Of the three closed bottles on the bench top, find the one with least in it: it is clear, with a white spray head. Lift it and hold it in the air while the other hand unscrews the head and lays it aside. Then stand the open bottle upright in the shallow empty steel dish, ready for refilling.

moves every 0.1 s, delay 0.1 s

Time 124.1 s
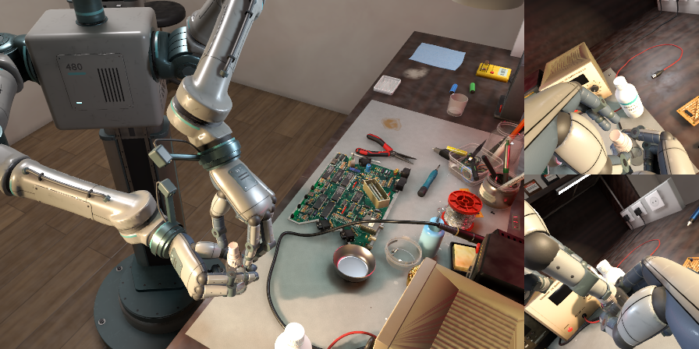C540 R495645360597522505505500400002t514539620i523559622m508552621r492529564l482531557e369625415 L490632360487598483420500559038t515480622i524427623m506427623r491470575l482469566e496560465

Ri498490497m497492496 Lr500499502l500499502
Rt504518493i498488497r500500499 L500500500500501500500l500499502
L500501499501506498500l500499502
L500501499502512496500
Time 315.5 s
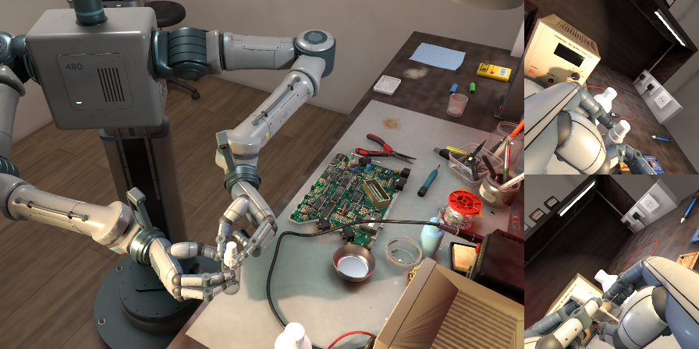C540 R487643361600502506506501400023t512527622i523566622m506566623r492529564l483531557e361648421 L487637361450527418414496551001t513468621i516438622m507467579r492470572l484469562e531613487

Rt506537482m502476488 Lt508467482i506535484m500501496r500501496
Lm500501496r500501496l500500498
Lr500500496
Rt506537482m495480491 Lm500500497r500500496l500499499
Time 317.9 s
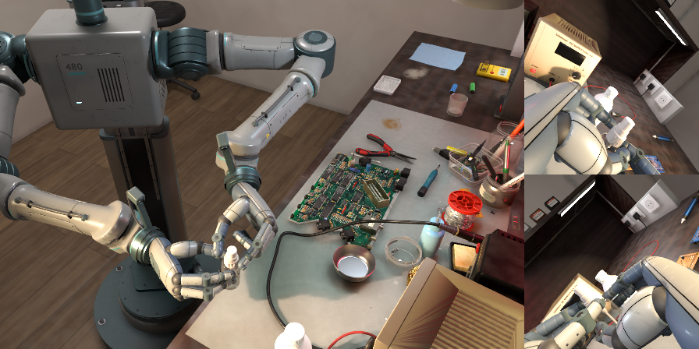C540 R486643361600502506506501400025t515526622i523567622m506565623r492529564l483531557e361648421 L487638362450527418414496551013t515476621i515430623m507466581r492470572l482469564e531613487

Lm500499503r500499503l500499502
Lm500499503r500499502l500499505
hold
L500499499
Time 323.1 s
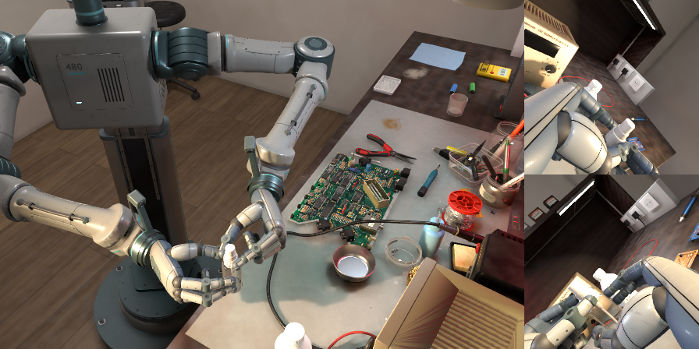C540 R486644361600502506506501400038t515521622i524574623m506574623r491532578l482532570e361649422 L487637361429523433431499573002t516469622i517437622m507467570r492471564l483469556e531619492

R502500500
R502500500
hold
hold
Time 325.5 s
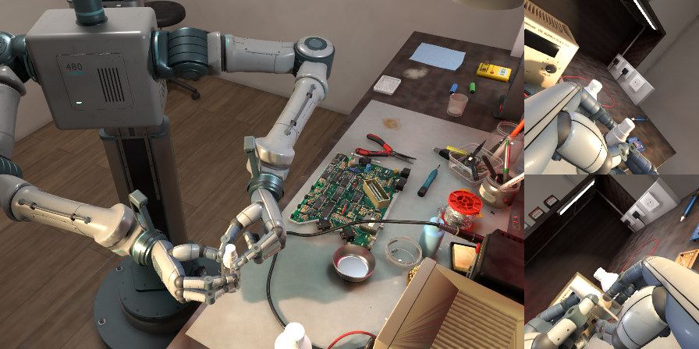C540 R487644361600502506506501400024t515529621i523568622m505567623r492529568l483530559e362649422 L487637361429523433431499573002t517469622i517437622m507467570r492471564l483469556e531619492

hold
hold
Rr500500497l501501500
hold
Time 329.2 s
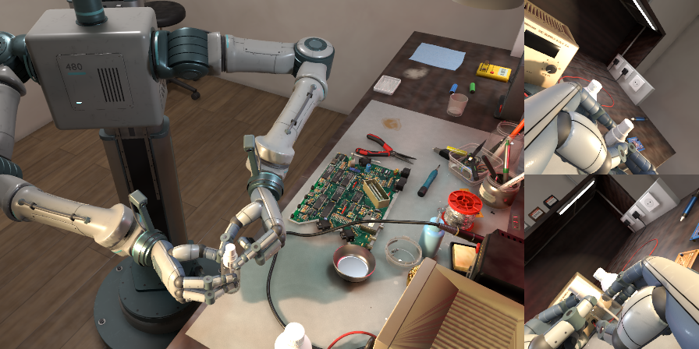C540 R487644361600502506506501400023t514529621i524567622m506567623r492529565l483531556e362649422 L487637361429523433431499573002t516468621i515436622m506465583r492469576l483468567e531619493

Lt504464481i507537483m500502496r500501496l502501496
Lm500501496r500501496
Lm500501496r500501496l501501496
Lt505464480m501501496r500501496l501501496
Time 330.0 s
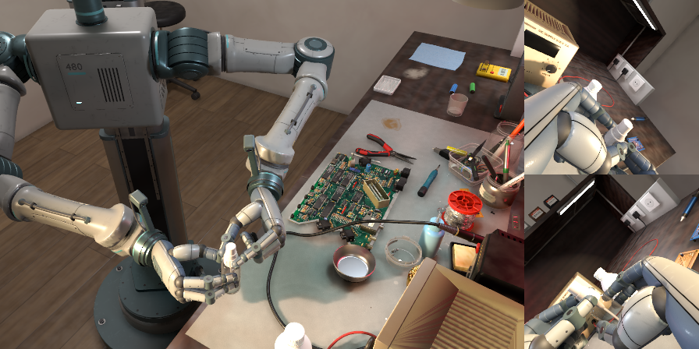C540 R487644361600502506506501400023t513529621i524567622m506567623r492529565l483531556e362649422 L487637361429523433431499573000t515468621i516437622m507468574r492472568l484470559e531619493

Lm500500497r500500496l500499499
hold
hold
Lm500499498r500500497
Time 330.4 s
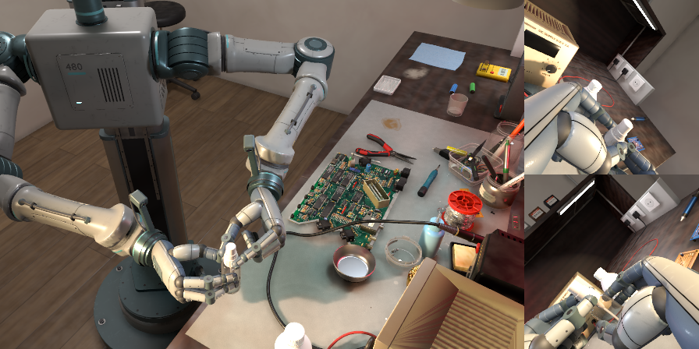C540 R487644361600502506506501400023t514529622i524567622m506567623r492529565l483531556e362649422 L487637361429523433431499573000t515468621i516437622m507468572r492472565l483469557e531619493

hold
hold
R499501501500508500500 L500501502500492500500
R499501502500516500500 L500501504500483500500
R499500503501520500500 L499499505499480500500
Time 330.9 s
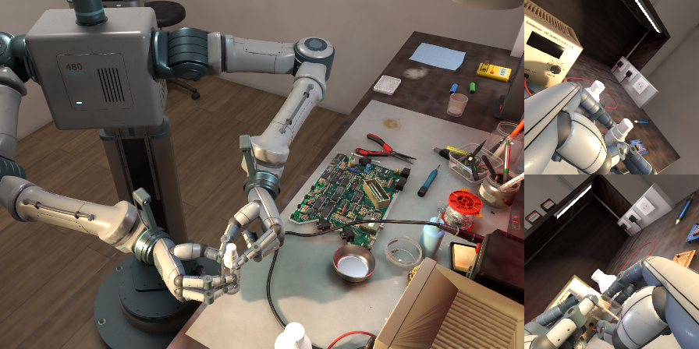C540 R487645361600502495495501400023t514529622i524567622m506567623r492529565l483531556e364654425 L487638362438523425423498564000t516467621i516436622m507467570r492472564l483469557e531619492

R500500503501520500500 L499498504499480500500
R499501502500521500500e522515518 L499499504500480500500t506466482l501500500
R499501502500520500500t509535483i497481495m499477490 L499499503500480500500
R499501502501513500500 L500499502500487500500t507468484
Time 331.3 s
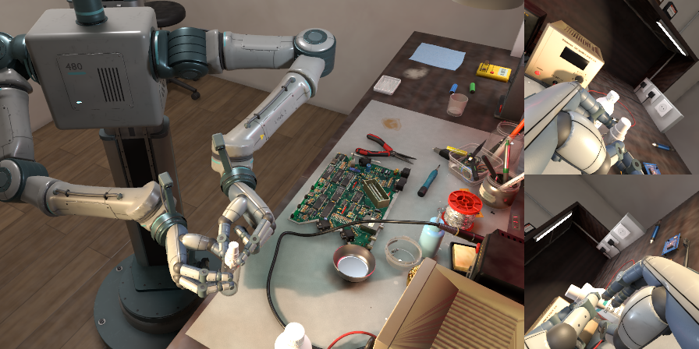C540 R487644362595502470470501405023t511530621i525567623m506570624r492529565l483531556e370658430 L487637363458523412410498543000t514465620i516434623m507467570r492472564l483469557e530612486

R499501501 L500499501t507469484i507540482
hold
hold
Rt506534484i497480494m501480490 Lt505476489i505530489
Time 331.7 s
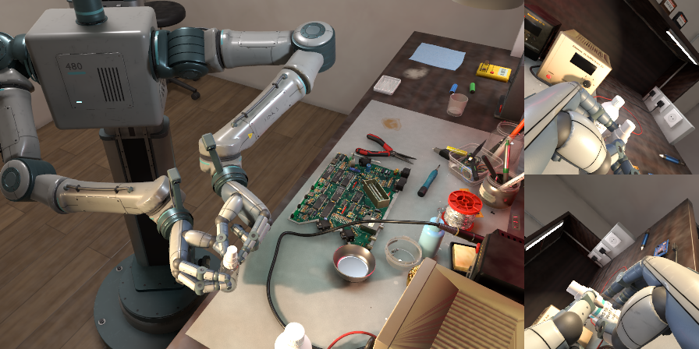C540 R487644362593502463463501407023t515529621i524568623m504567624r492529565l483531556e373660432 L487637363464523409407498536000t515464620i516437622m507467570r492472564l483469556e529606481

Rt506532485i497481494 Lt501491497i501510498r500500499
Rt505531486i498482495m502481491 Lt500501500i500499500r500500501
Rt505531487i498483495m501483492 Lt500503500i500497500r499500500
Rt504530487m501484493 Lt500504499i500494500r500500499
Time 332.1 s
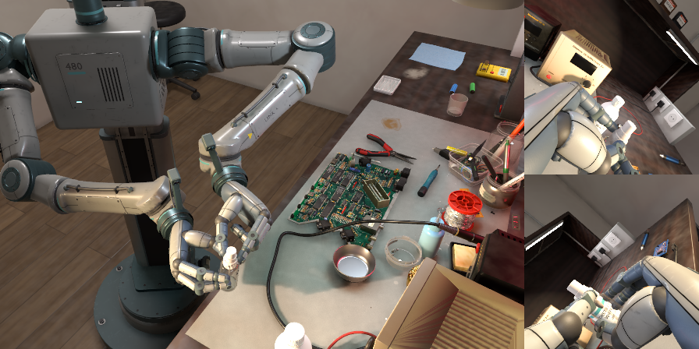C540 R487644362593502463463501407023t516528622i523568623m506566623r492529565l483531556e373660432 L487637363464523409407498536000t515466621i516436623m507467570r493472564l483469556e529606481

Rt503530487i498484496 Lt500517500i500485500m500500506r500500503l500501504
Lt500516501i500487500m500499506r499498507l499500508
Ri499485496m499485493 Lt500512501i499493500m500498508r499498509l499500507
Rt502530488 Lt500504501m499497509r499499505l499498509
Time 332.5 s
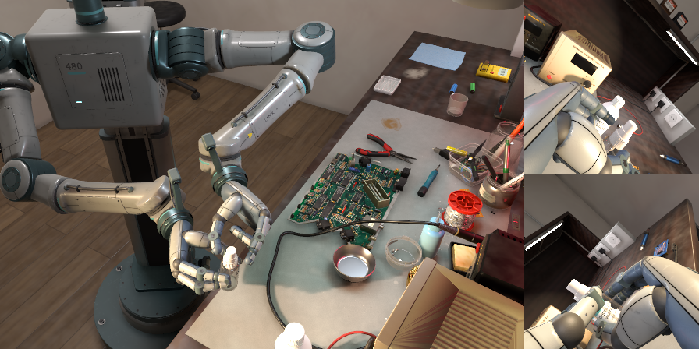C540 R487644362593502463463501407024t517528622i523568623m507566623r492529565l483531556e374660432 L487637363464523409407498536022t515482621i516422623m507466576r492471571l482470562e529606481

Lm499497508r500499503
L501500500500500499500m499498505r500499503l500499505
R500500499500495499500 L504499502502503497500m500499503r500499503l501499504
R500500498500490499500 L507498504505507495500r500499503l500499502
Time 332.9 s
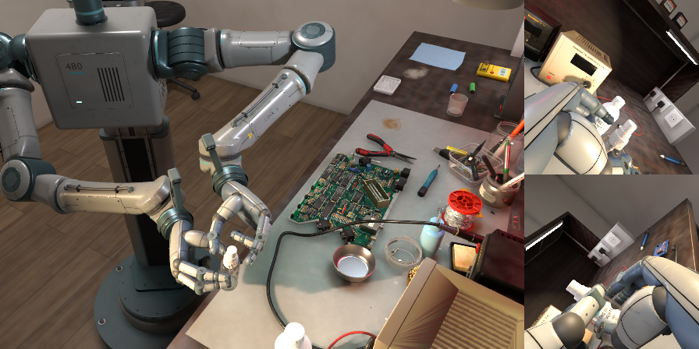C540 R487644362593502464464502407024t516528622i524567622m506566622r492529565l483531556e374660432 L487637363464523410407499537024t515482622i515423623m506464583r492469575l482468568e529606481

R500500497500487500500t502530487i498486496m500486494 L508498506508510493500m500500502l500499502
R500500498500485500500 L508498507509512491500m500500502
R500500497499484500500 L509497507508513491500
R500500496499483500500 L509497507508514490500m500500502
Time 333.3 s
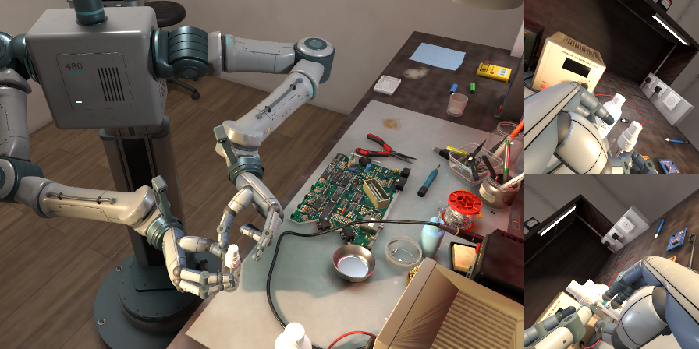C540 R487644362599502483483502401024t515528622i523567622m507566622r492529565l483531556e368657429 L490636366455537419414505551024t515482622i515423623m506464585r492469578l482468570e531619492

R500499497500484500500 L509497506508513491500
R500499498500486500500 L507497505507511492500
R499500498500492500500 L506497505505509493500
R499500499 L504498504504507495500
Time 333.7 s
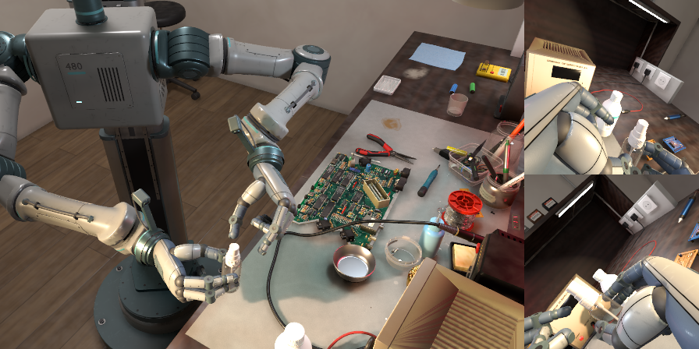C540 R487644361600502505505501400024t515528622i523567622m507566622r492529565l483531556e363650423 L494635369448551432425510565024t515482622i515423623m506464587r492469578l482468570e530626499

L503499503503504497500
hold
hold
hold
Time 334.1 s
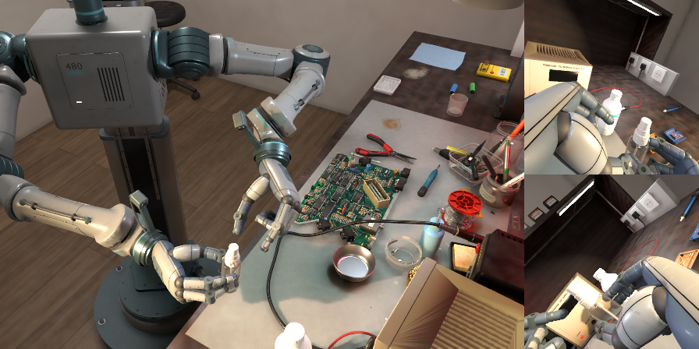C540 R487644361600502506506501400024t515528622i523567622m507566622r492529565l483531556e362649422 L495635370446555436429511569024t515482622i515423623m506464587r492469578l482468570e529626500

Lt500501500i500498500
Lt500507501i501492500m499494511
Lt500516502i504483499m498479527
Lt500523501i507478497m499449535
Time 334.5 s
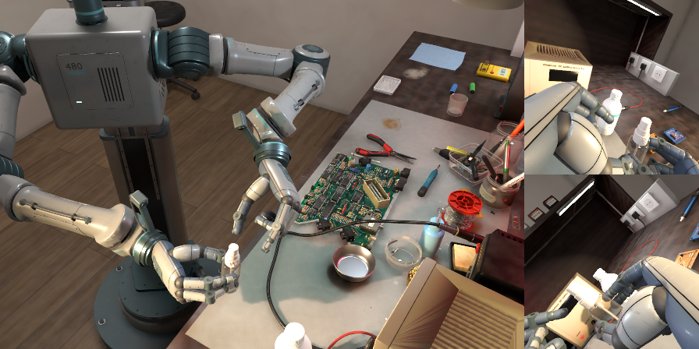C540 R487644361600502506506501400024t515528622i523567622m507566622r492529565l483531556e362649422 L495635370446555436429511569030t515486622i515418623m506462592r492469578l482468570e529626500

Lt500522499i506481496m499440526
Li505489497m502456511
Lm502473500
hold
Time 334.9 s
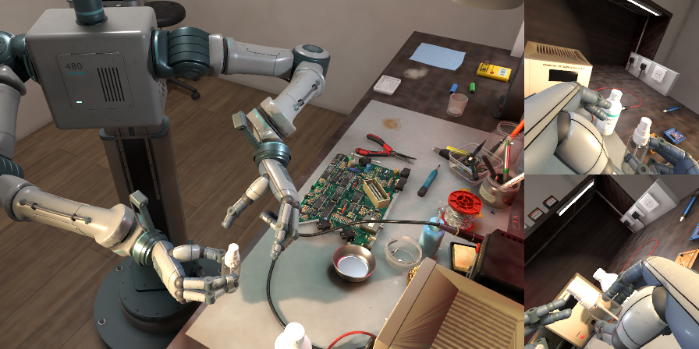C540 R487644361600502506506501400024t515528622i523567622m507566622r492529565l483531556e362649422 L495635370446555436429511569093t515510622i523397619m506401624r492469578l482468570e529626500

hold
Lt500488500i501510503m500512500
Lm500512500
Lt500488500i500509503m500512500
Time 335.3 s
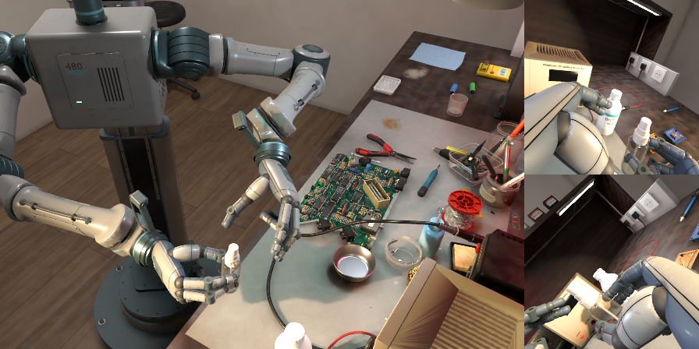C540 R487644361600502506506501400024t515528622i523567622m507566622r492529565l483531556e362649422 L495635370446555436429511569083t515502622i524404621m506404623r492469578l482468570e529626500

Lt500489500i500508502m500511500
Lt500488500i500516501m500512500
Lt500490500i500511501m500512500
Ri499487497m498485494 Lt500493500i500512500m500512500
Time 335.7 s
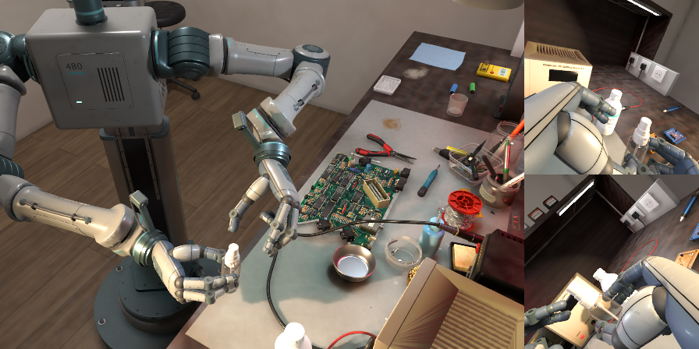C540 R487644361600502506506501400024t515528622i523567622m507566622r492529565l483531556e362649422 L495635370446555436429511569056t515489622i524418623m506418623r492469578l482468570e529626500

Lt500495500i500509500m500505500
Lt500495500i500504500m500505500
Lt500494500i500504500m500503500
Lt500502500i500503500
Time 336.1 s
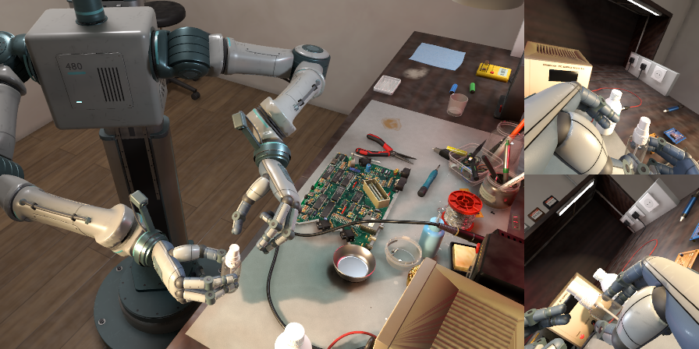C540 R487644361600502506506501400024t515528622i524568623m505566623r492529565l483531556e362649422 L495635370446555436429511569044t515484622i524425623m506424623r492469578l482468570e529626500

Lt501492498i499509499m500507498r500501498l501500499
Lt500498500i500501500m500501500r499500500l501500501
Lt500497500
Lt500495499i500500499m500501500l500500501
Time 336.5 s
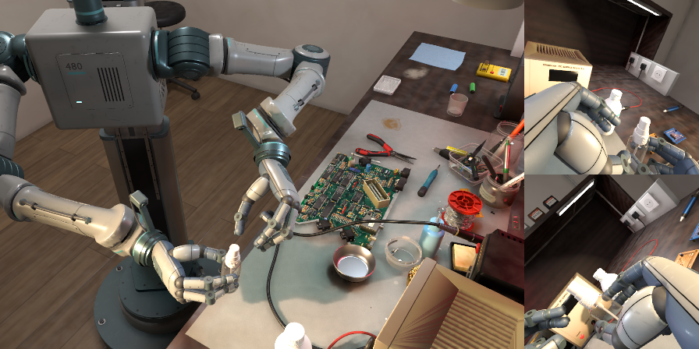C540 R487644361600502506506501400024t515528622i524568623m505566623r492529565l483531556e362649422 L495635370446555436429511569036t515479622i524429623m506428623r491469578l482468570e529626500

Lt500499500i500498500m500499500
Lt500499500m500499500
hold
hold
R501501501500504499500 L494501496500493499500
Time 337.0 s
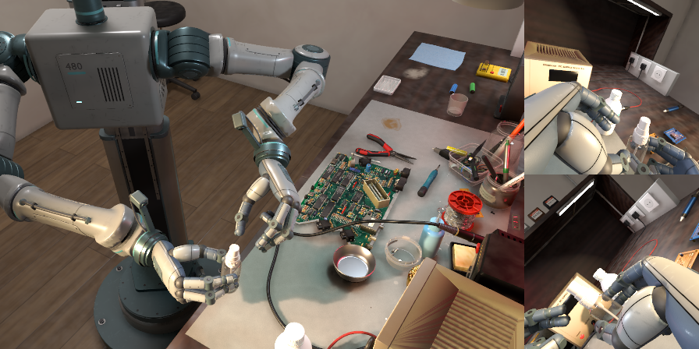C540 R487644361600502506506501400024t515528622i524568623m505566623r492529565l483531556e362649422 L495635370446555436429511569036t515478622i524427623m506427623r491469578l481468570e529626500

R501502502499510497500e512526518 L489502492499486499500
R501502503499514496500e520535528 L487500490497483499500
R500502503499517496500 L488500490497484499500
R501501503499517497500 L489500490498485499500
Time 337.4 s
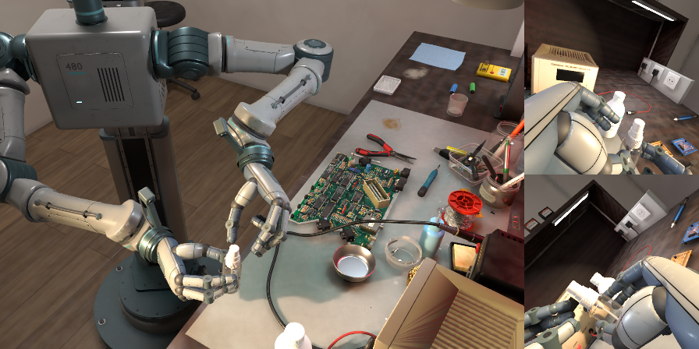C540 R488645361600498493493500400024t515528622i524568623m505566623r492529565l483531556e367658429 L492636367458555428419513557036t515478622i524427623m506427623r491469578l481468570e531619493

R501501503500517498500 L491500490499486499500
R500500502500514499500e515505510 L492500490500489500500
R500500502500513499500e509498501 L493500491500491500500
R501499502500510499500 L495500495500494500500
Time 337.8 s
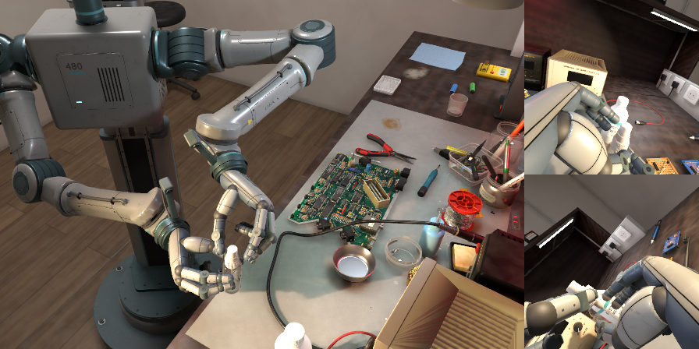C540 R488645361595495468468500405024t515528622i524568623m505566623r492529565l483531556e376665438 L488636362475554419408514538036t515478622i524427623m506427623r491469578l481468570e527600476

R501499502500508500500e507496500
hold
hold
hold
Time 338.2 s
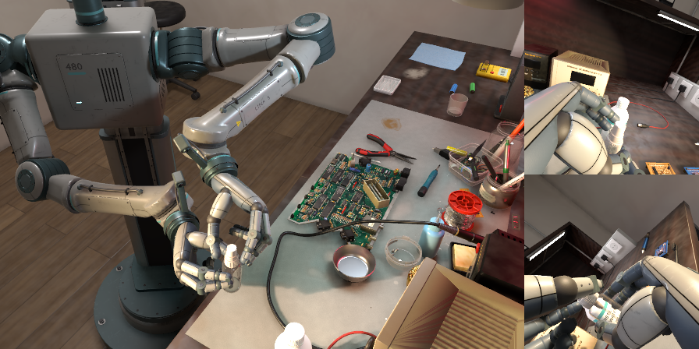C540 R488644362591495459459500409024t515528622i524568623m505566623r492529565l483531556e378664438 L487636361478554419407514534036t515478622i524427623m506427623r491469578l481468570e527598475

hold
R500500498500493500500 L501501500501507499500
R500500497500485500500 L502502500502514498500
R500500497500482500500 L503502499502517497500
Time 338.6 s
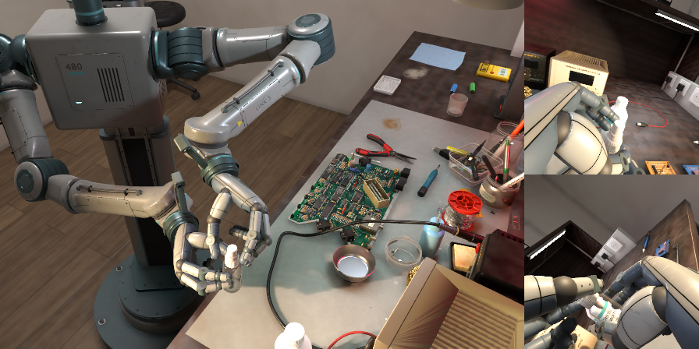C540 R488644361594495466466500406024t515528622i524568623m505566623r492529565l483531556e374663435 L487636361473555421410514541036t515478622i524427623m506427623r491469578l481468570e528602479

R500500497500482500500 L502501498502516497500
R499499497500482500500 L501500499502516497500
R499499497500482499500i498486496m500486494 L501500499502517497500
R500499497500482499500 L502501499501517497500
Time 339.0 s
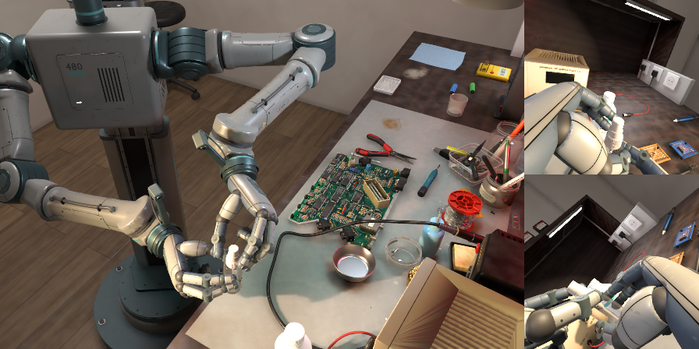C540 R488645361599495488488500401024t515528622i524568623m505566623r492529565l483531556e368659430 L487637361459558430422517560036t515478622i524427623m506427623r491469578l481468570e530608485

R500500497500482500500 L502500499501516497500
R500500496500483500500 L501500499501516497500
R500500496500483500500 L501500498501517497500
R501500497499482500500 L501500499501517497500
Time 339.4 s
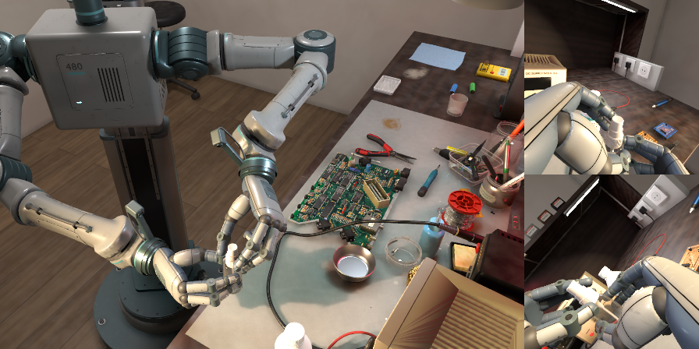C540 R488644361599494515515500401024t515528622i524567622m506566623r492529565l483531556e365651424 L487637361446562443440519578036t515478622i524427623m506427623r491469578l481468570e531613488

R501499498499483500500 L500500499500515497500
R501500499500490501500 L500500499500509499500
R500500500
L499500501500501500500
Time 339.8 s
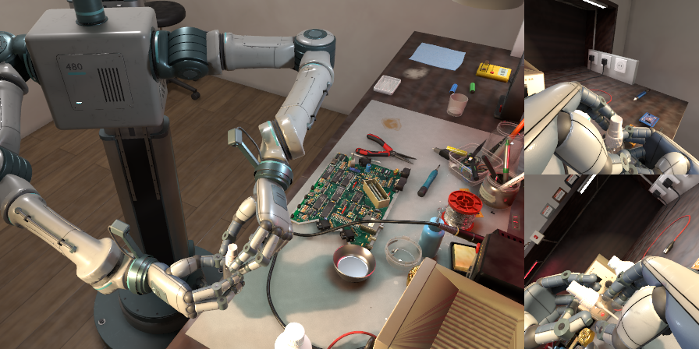C540 R488645361593495537537500407024t515528622i524567622m506566623r492529565l483531556e369644421 L488637360438564455457521588036t515478622i524427623m506427623r491469578l481468570e531612488

hold
hold
L502499499i500501500
L503498499t500492498i500505499m500504499r501501498l501500499
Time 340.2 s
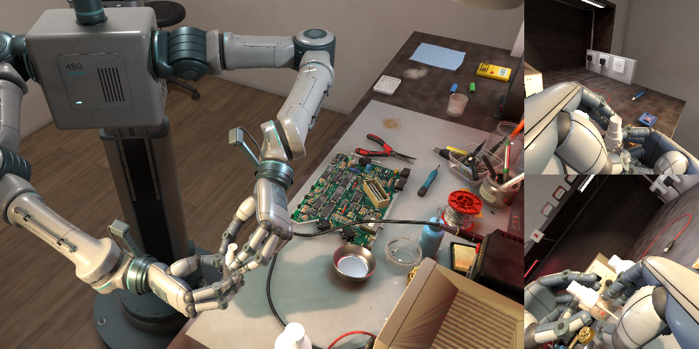C540 R488645361593495536536500407024t515528622i524567622m506566623r492529565l483531556e368644421 L487637361438564455458521588036t515478622i524427623m506427623r491469578l481468570e531612488

L502498499t500497500i500503500m500503500r501500500l501500500
Lt501489498i499505500m500505499r500501498l501500499
Lt500501501i500500501m500500501r500500501l501499501
Lt501491498i500504499m500505499r500500498l501500499
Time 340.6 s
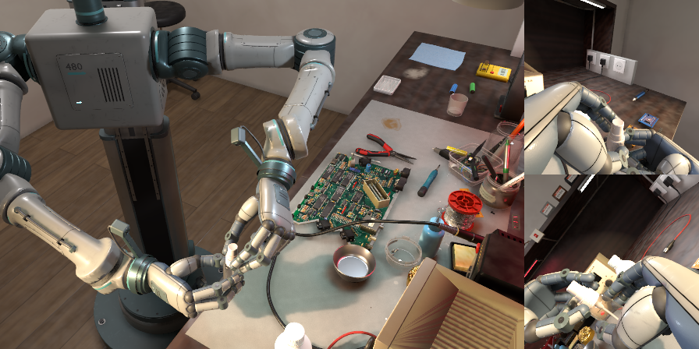C540 R488644361593495536536500407024t515528622i524567622m506566623r492529565l483531556e368644421 L488636360438564455458521588027t515473621i524430623m506430622r492469578l482468570e531611488

Lt499504501i501499500m500499501r500500501l500500501
Lt499504501i500499500l500500501
Lt499506502
L500501501t500503501
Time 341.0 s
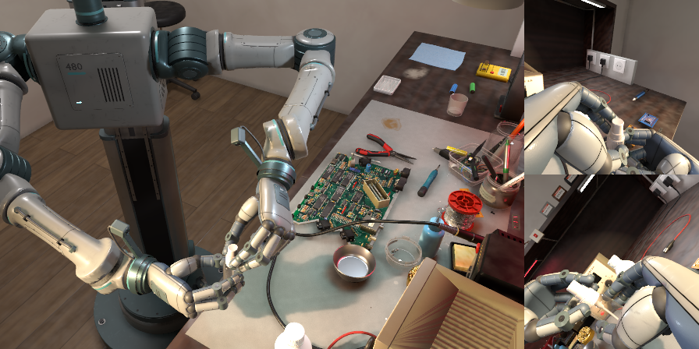C540 R488645361593495536536500407024t515528622i524568622m506566623r492529565l483531556e368644421 L488636360438564455458521588027t515473622i524431623m506431623r492469578l482468570e531611488

Lt500501500m500499500
Lt500499500
hold
Lt500499500
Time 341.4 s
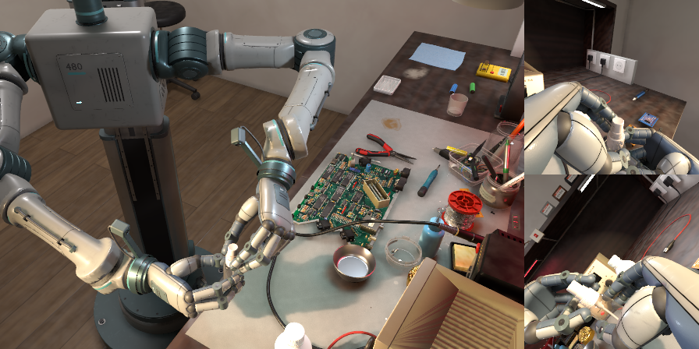C540 R488644361593495536536500407024t515528622i524568622m506566623r492529565l483531556e368644421 L488636361438564455458521588031t515476622i524430623m506430623r491469579l482468570e531612488

hold
Rt503533485i498483496m500484493 Lt500493500i500506500m500506500
Rt504536483i498482495m500482492
Rt504536482 Li500507500
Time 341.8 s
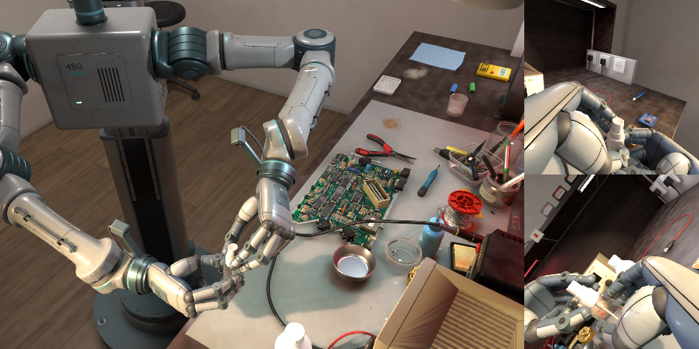C540 R488644361593495536536500407023t514528622i524567623m506566623r492529565l483531556e368644421 L488636361438564455458521588022t515471623i524434623m506434623r491469579l482468570e531612488

Ri497482494m499481492 Lt500499499i500507499m500506500
Li500503500m500506500
Rt505536482 Li500501500m500506500
Lt501488497i499504499m500503498r500500499
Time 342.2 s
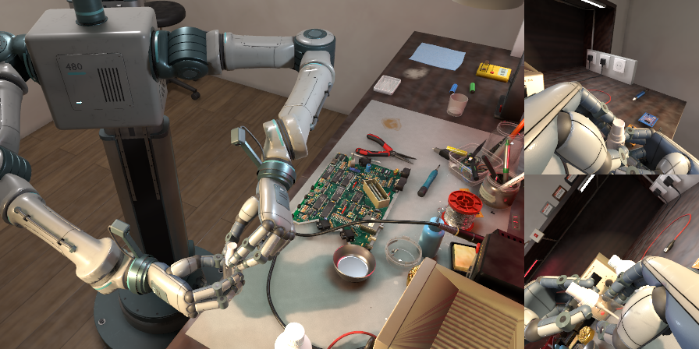C540 R488644361593495536537500407023t513528622i523567622m507566623r492529565l483531556e368644421 L488636361438564455458521588019t515473623i524438623m506438624r491469579l482468570e531612488

Lt503473490i498511497m499509495r500501497l501500497
Lt504468487i498515496m499513493r500501496l502501496
Lm499514493r500501496
Li497516495r500501496l502501496
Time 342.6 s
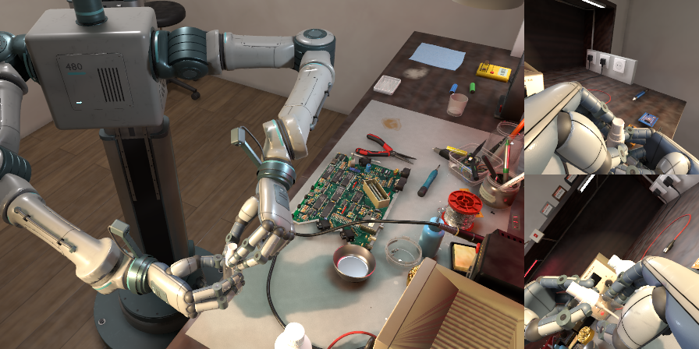C540 R488644361593495536536500407023t514529622i523567622m507567623r492529565l483531556e368644421 L488636361438564455458521588016t515470622i524439623m506439623r492470576l483469567e531612488

Lt503469486r500501496l501501496
Lt504468485r500501496
Lm500514493r500501496l501501496
Lt504467484i498516495r500501496l501500496
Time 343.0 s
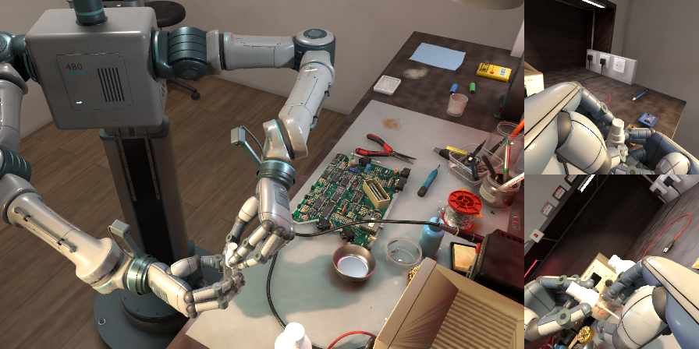C540 R488645361593495536537500407023t513529622i523567622m507567623r492529565l483531556e369644421 L488636361438564455458521588015t515470622i523439622m506439622r492471572l483470563e531612488

Rt507536482m498480491 Li498517495m499515493r500501496
Lt504466483m498516492r500501496
Li497518494r500501496l500499498
Lt505462480i497519493m500517491r500500496
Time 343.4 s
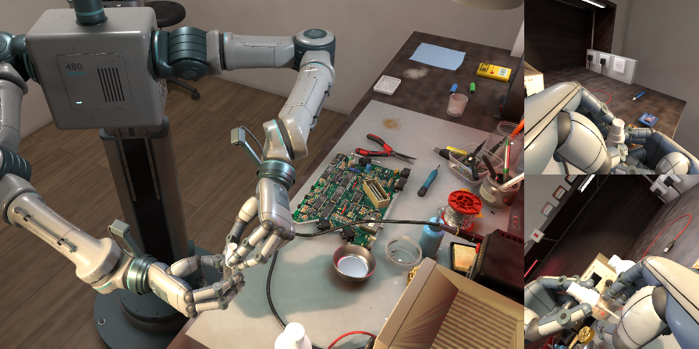C540 R488644361593495536537500407023t513529622i523567622m505567623r492529565l483531556e369644421 L488636361438564455458521588015t515470622i524440622m505439622r492472568l484470559e531612488

Lt505462479i496520493m500518491
hold
R500500500500501500500 L500500501500499500500r500499498
R499500500500507500500 L500502502500493501500
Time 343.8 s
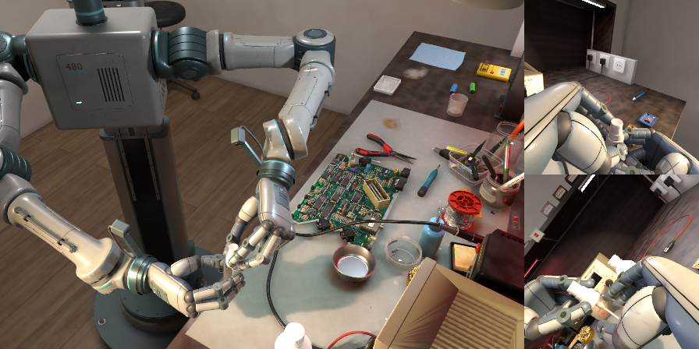C540 R488645361593495537537500407023t514529622i523568622m504567623r492529565l483531556e369644421 L488636361438564455458521588014t515469622i521439623m500441622r492472566l483469557e531612488

R498499501500514500500 L500503502500486502500t505463480i499522492r500499498
R498499502500518500500 L500503502500483503500
R499499503500519500500 L499502502499482503500
R500500504501518500500t509534483i499480494 L499502502498482503500
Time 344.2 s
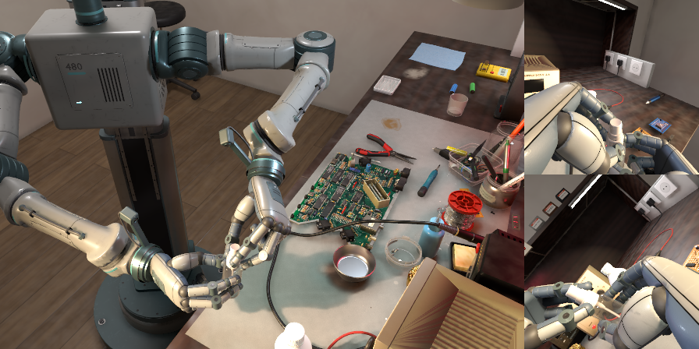C540 R488645361599496514514499401023t511531621i523568622m504569624r492529565l483531556e365651424 L488637361446562443439519577013t511468621i524439623m500440622r492471565l483469557e531613489

R500500504501518499500 L500502502498482504500i496522492m505518490r500500498
R500500504500518499500t511533484m501476489 L500502503498483503500
R500500504500518500500 L500501503498482503500
R500500505501518500500e520519522 L500501502497482503500
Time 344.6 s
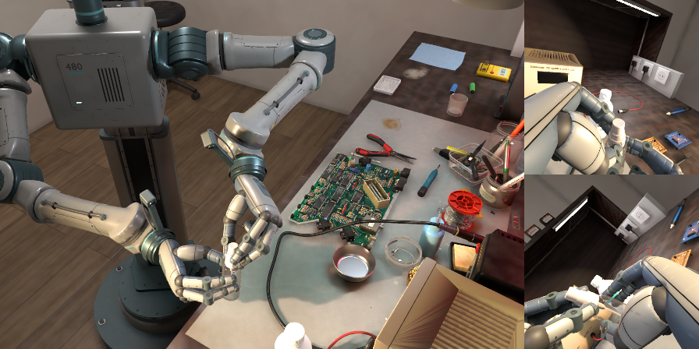C540 R488645361599495491491499400023t511531620i526568622m508570624r492529565l483531556e367659429 L488638362457559431423517562013t509468621i526442622m511438623r492471565l483469557e531611487

R500500505501519500500t512532485m496473487e522515523 L499501501497482502500t513465481
R501500505501519500500e520507516 L499501500497482502500t517465482
R501499505500517499500t515532485i495482495m494471486e517500508 L499501500497483502500t520466482m494522488
R501499505500510499500t516532485m492471485e510499503 L499501499497489501500t522467483i493520492m494522488
